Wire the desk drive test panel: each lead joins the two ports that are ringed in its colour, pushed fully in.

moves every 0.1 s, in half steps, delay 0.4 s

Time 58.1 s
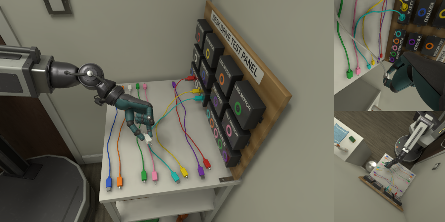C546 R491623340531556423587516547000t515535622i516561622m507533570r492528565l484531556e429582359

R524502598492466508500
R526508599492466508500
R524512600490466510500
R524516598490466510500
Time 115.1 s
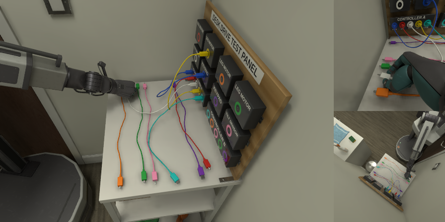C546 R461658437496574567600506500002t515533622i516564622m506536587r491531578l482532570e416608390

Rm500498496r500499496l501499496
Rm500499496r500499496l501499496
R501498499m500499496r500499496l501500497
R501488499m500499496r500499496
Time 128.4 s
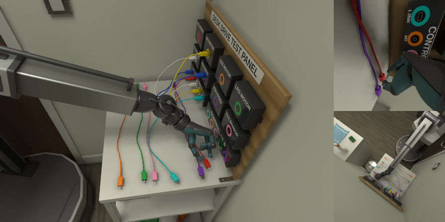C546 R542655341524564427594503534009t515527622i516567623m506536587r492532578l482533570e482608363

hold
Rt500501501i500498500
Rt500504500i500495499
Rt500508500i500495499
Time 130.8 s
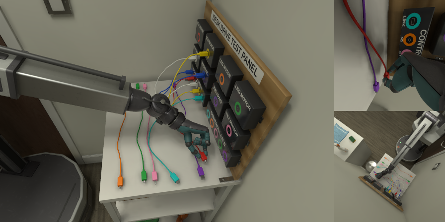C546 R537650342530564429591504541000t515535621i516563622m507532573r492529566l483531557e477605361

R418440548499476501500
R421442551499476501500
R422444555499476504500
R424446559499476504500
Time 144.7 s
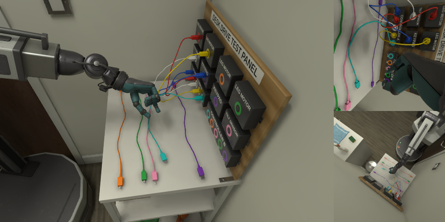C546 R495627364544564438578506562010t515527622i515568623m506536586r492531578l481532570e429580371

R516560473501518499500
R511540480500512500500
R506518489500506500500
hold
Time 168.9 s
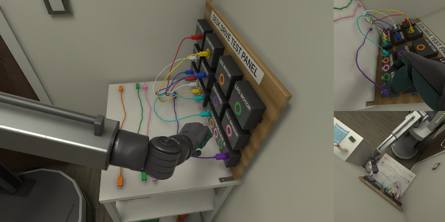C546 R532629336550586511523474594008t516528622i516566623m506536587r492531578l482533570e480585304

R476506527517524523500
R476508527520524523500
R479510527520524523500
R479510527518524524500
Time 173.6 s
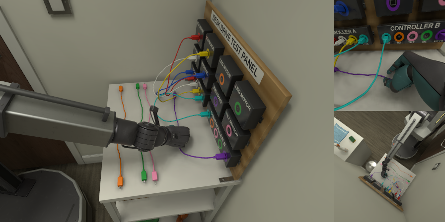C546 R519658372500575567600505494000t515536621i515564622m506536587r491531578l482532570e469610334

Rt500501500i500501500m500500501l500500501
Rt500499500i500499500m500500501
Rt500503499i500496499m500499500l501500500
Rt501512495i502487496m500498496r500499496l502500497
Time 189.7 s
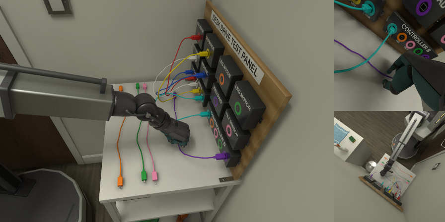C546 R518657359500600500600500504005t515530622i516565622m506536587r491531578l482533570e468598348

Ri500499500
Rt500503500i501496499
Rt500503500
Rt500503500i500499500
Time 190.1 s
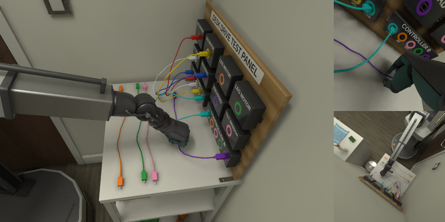C546 R518658359500600500600500504002t515534622i515567623m506536587r491531578l482533570e468598348

Rt500503500i499503500
Rt500503500
Rt500503500i500498500
Rt500504500i501496499
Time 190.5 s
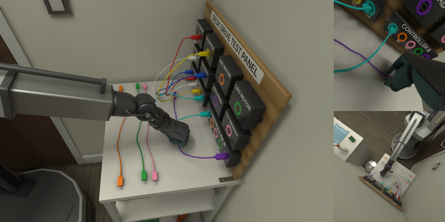C546 R518658359500600500600500504000t515538622i516563622m506536587r491531578l482533570e468598348

Rt500504500i501495499
Rt499505500i500498500
Rt499505499i499503500
Rt499506499
Rt499507499i500499500
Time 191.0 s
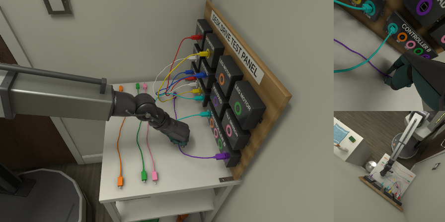C546 R518658359500600500600500504000t515540622i515564623m506536587r491531578l482533570e468598348

Ri501496499
Ri501495499
hold
Rt499507498i499504501
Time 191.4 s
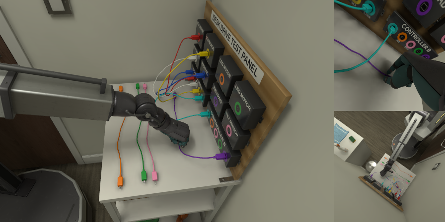C546 R518658359500600500600500504000t515541623i516564622m506537587r491531578l482533570e468598348

hold
Ri499503501
Ri500498500
Ri500496499
R501498499t499504498i500495499
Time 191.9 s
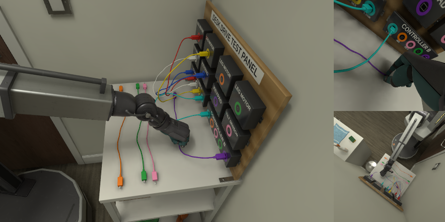C546 R518657359500600500600500504000t516541624i516560622m506538588r491531578l482533570e468598348

Ri500497499
R501498499i499503501
R500498497t499503498i500501500
Ri499504501
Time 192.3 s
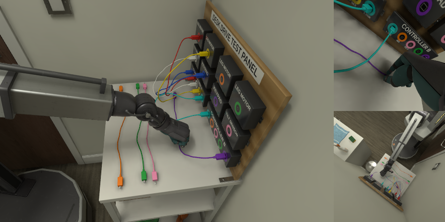C546 R518657359500600500600500504000t516542624i516560622m506538587r491531578l482533570e468598348

Rt499502499i500501500
Ri500502500
Rt499501499
Ri500502500
Ri499503501
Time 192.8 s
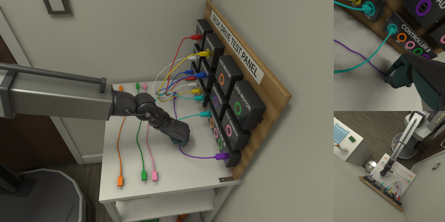C546 R518657359500600500600500504000t516541623i516561622m506537587r491531578l482533570e468598348

Rt499501499
hold
Ri500497500
Rt499500500i500495500
Ri501495499
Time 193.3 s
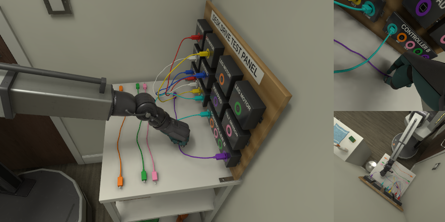C546 R518657359500600500600500504000t516541623i516564622m506537587r491531578l482533570e468598348

Ri501495499
hold
Ri499503501
hold
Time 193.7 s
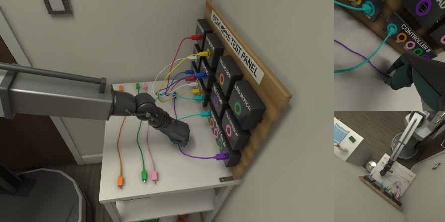C546 R518657359500600500600500504000t516540622i516562622m506537587r491531578l482533570e468598348

hold
Ri500498499
Ri501496499
hold
Ri499504501
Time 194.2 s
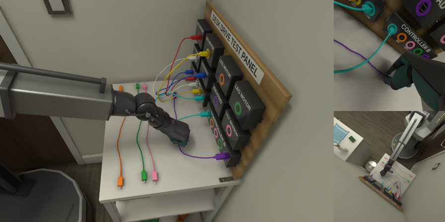C546 R518657359500600500600500504000t515539623i516561622m506536587r491531578l482533570e468598348

hold
Ri499504501
Ri500499500
Ri501496499
Ri501495499
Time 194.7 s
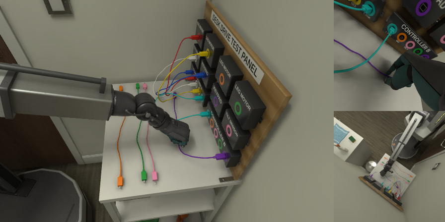C546 R518657359500600500600500504000t515539623i516560622m506536587r491531578l482533570e468598348

hold
Ri499504501
hold
Ri499503501
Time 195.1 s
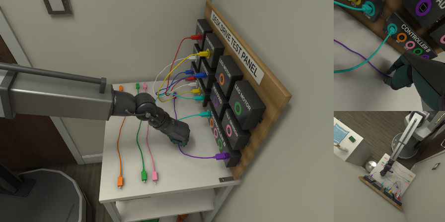C546 R518657359500600500600500504000t515539623i516561622m506537587r491531578l482533570e468598348

Ri500498500
Ri501496499
Ri501495499
hold
Ri499504501
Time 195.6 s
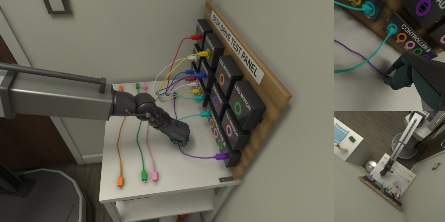C546 R518657359500600500600500504000t515539623i516564622m506536587r491531578l482533570e468598348

hold
Ri499503501
Ri500498499
Ri501496499
Ri500499500
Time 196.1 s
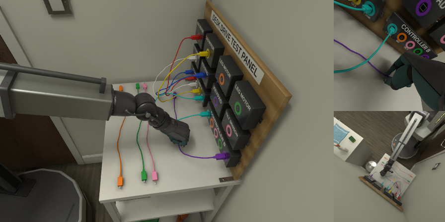C546 R518657359500600500600500504000t515539623i516560622m506536587r491531578l482533570e468598348

Ri499504501
Rt499491499i499505501
R501500493
R503498492
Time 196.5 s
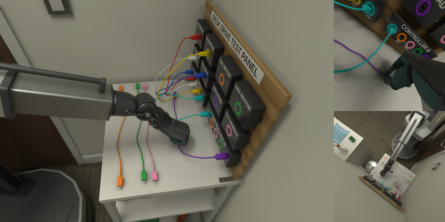C546 R518657359500600500600500504000t515539623i516560622m506536587r491531578l482533570e468598348

R501498493t500496500
hold
Rt500501500i500499500
Rt501505500i501496499
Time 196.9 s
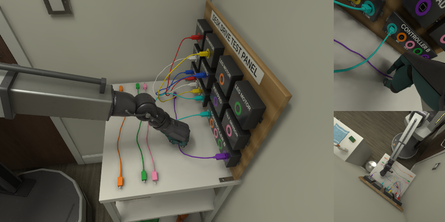C546 R518657358500600500600500504003t515532622i515565623m506536587r491531578l482533570e468598348

Ri501495499
Rt500505500i500498499
Rt500504500i499503500
Ri499504501
Rt500503500i499505501
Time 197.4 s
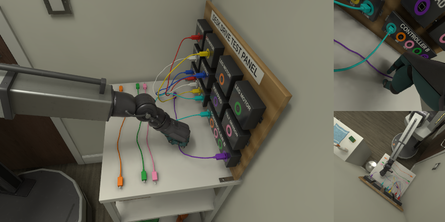C546 R518657358500600500600500504003t515532622i516563622m506536587r491531578l482533570e468597347

Rt500504500
Rt500504500i500498500
Rt500504500i501495499
Rt500504500
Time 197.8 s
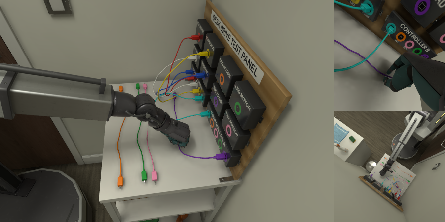C546 R518657358500600500600500504000t515537622i516563622m506536587r491531578l482533570e468597347

Rt499504500
Rt499505500i499502501
Rt499506499i499504501
Rt500507499i500503501
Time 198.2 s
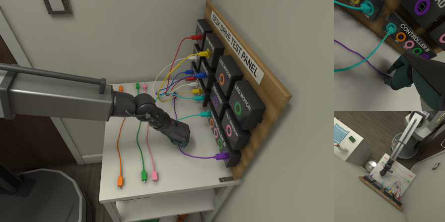C546 R518657358500600500600500504000t515540622i515565623m506536587r491531578l482533570e468597347

Rt499508499i500498500
Rt499507498i500496499
Rt499507498i500495499
hold
Ri500503500
hold
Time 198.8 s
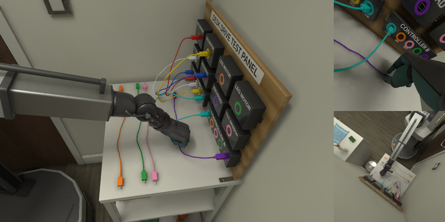C546 R518657358500600500600500504000t516541624i516565623m506538587r491531578l482533570e468597347

hold
Ri499504501
Ri499504501
Rt499503498i500502501
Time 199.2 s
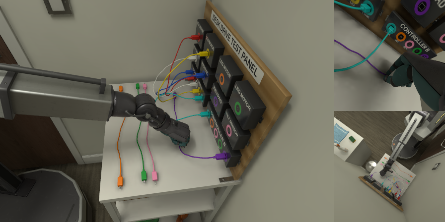C546 R518657358500600500600500504000t516542624i516561622m506538588r491531578l482533570e468597347

Ri501497500
Ri501495499
Rt498502499i500495499
Rt499501499
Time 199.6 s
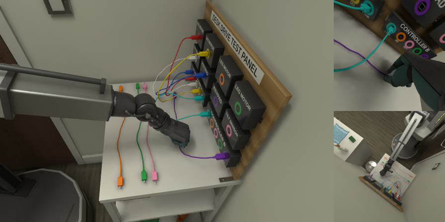C546 R518657358500600500600500504000t516542624i515567623m506538588r491531578l482533570e468597347

Ri499502500
hold
Rt499501499
Ri500502500
Ri500502500
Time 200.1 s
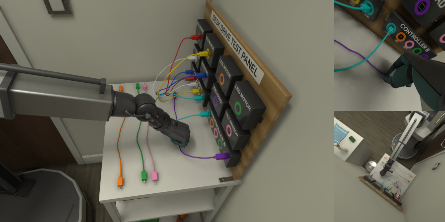C546 R518657358500600500600500504000t516542623i516561622m506537587r491531578l482533570e468597347

Rt499505498
Rt500512495i501494499m500498496r500499496l501499498
Rt499503500i500504501m500499500r500501500l500500501
Rt498502501i499504501r500500501
Rt498501501i499503501
Rt499505500i500498500
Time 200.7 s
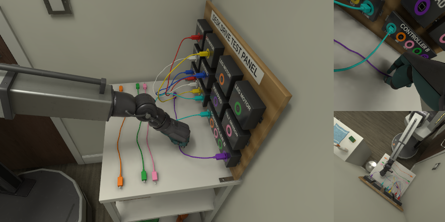C546 R518657358500600500600500504000t516541622i516565622m506537587r491531578l482533570e468597347

Rt499506499i501495500r500500499l501500500
Ri501495499r500500499
Rt499502498i501494499m500499500
Rt499491498i500499500
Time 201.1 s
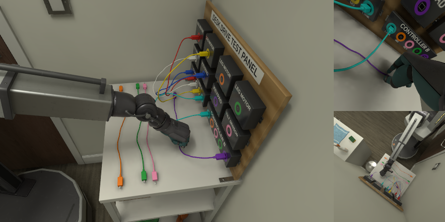C546 R518657358500600500600500504000t516542623i515567623m506537587r491531579l481532571e468597347

Rt498487499i499504501
Rt498485499i498508501
Rt499489500i499508501
hold
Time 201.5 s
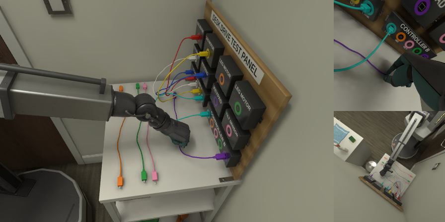C546 R518657358500600500600500504000t517543624i516561622m506537587r491531578l482532570e468597347

Rt500497500
hold
hold
hold
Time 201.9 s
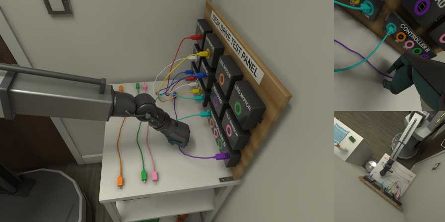C546 R518657358500600500600500504009t515528622i515567623m506536587r491531578l482532570e468597347

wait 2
Rt500502500i500497500
Rt500505500i500493499
Rt500506500
Rt500506500
Rt500505500i500499500
Rt500505500
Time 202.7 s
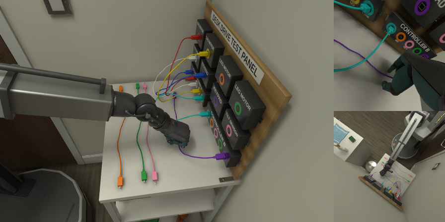C546 R518657358500600500600500504011t515526622i515568623m506536587r491531578l482532570e468597347

Rt500505500
Rt500504500i500498500
Rt500505500i501496499
Rt500505500i501495499
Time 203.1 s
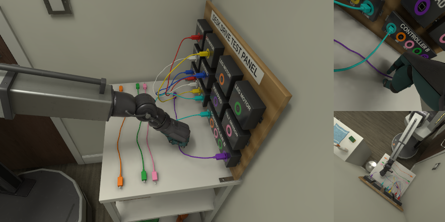C546 R518657358500600500600500504002t515532622i516563622m506536587r491531578l482532570e468597347

Rt500505500
Rt500505500i499504501
Rt500505499
Rt499507499i499503501
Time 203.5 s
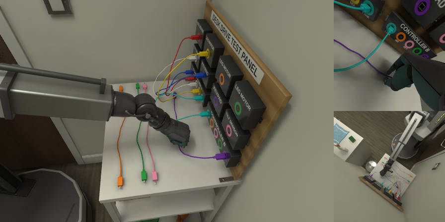C546 R518657358500600500600500504000t515538622i516562622m506536587r491531578l482532570e468597347

Rt499507499i500497500
Ri501496499
Rt500507498i501495499
Rt499507498
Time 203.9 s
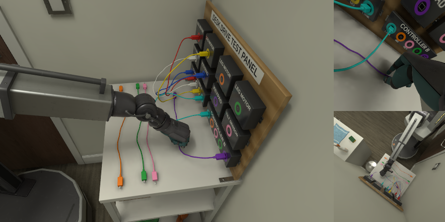C546 R518657358500600500600500504000t516540623i516563622m506537588r491531578l482532570e468597347

Ri499504501
Ri499503500
Ri500499500
Ri500499500
R501500499500510500500i500503500
R501500499500526500500i500501500
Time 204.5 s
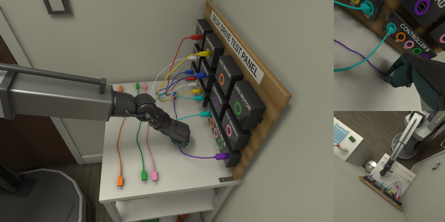C546 R518657358500600500600500504000t516542624i516559622m506538588r491531578l482532570e468597347

R501498496500536500500i501498499
R501496490500538500500i500503501
R501496482500532500500t499502499i499504501
R503496472500524500500
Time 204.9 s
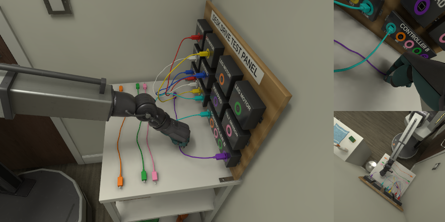C546 R518657358500600500600500501000t516543624i516561622m506538588r491531578l482532570e468598348

R503494460500514500500i500499500
R501494453i500496499
R500496463500502500500i501495499
Ri500498500
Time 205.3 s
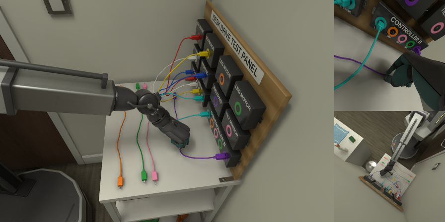C546 R518656356500600500597500476000t516543624i516564622m506538588r491531578l482532570e468597353

R501500496i500502501
hold
Ri500499500
R500500497i500496499
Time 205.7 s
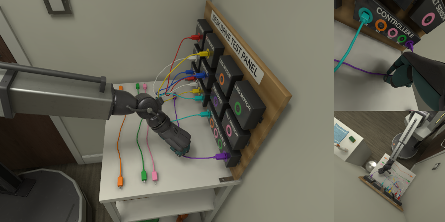C546 R518655348500600500595500469000t517542623i516562622m506537588r491531578l482532570e468596347

R501502484500494500500i500495499
R503504469500484500500
R500504458500478500500i499502500
R494504449500474500500i500499500
R489500449500474500500i500498500
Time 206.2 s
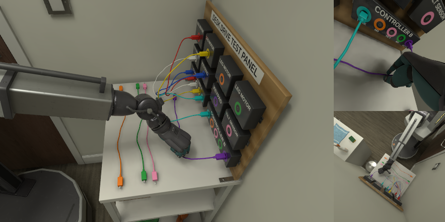C546 R518655348500600500595500469000t517542623i516562622m506537588r491531578l482532570e468596347

R484496451500474500500i499503500
R480494452500474500500i500501500
R476494453500474500500i500497499
R473494456500472500500i500496499
